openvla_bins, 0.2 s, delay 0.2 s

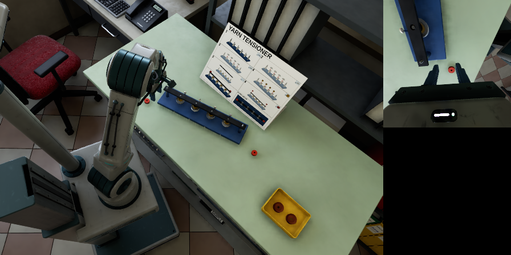R -159 -149 1135, -8 45 89, -47 77 -43, 42. Base. Camera 1040, 7 -45 -89

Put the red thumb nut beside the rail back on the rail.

120 132 140 128 128 128 97 128 128 128
